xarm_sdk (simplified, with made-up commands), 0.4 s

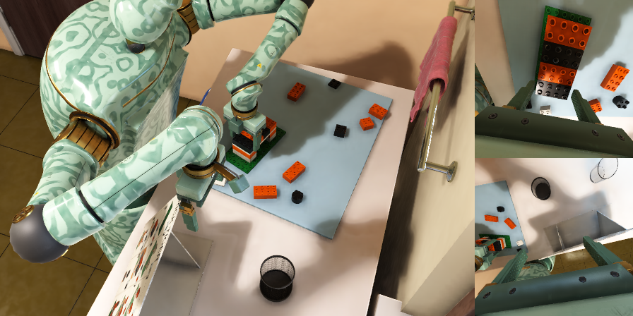R 442 -266 1052, 0 0 -100, 0 -100 0, 110. L 375 97 771, 0 0 -100, 96 -29 0, 72. Base. Camera 701 -678 1868, -24 53 -82, 92 38 -2
right.set_servo_cartesian([442.5, -266.1, 1051.5, 180.0, 0.1, 0.0])
right.set_gripper_position(850)
left.set_servo_cartesian([374.7, 96.6, 771.3, 180.0, 0.1, 73.4])
left.set_gripper_position(553)
base.move(0.0, 0.0, 0.0)

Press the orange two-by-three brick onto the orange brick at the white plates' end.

right.set_servo_cartesian([442.1, -265.9, 1051.5, 180.0, 0.1, 0.0])
left.set_servo_cartesian([426.7, 142.9, 808.1, 180.2, -2.1, 73.0])
base.move(0.1, 0.0, 0.0)
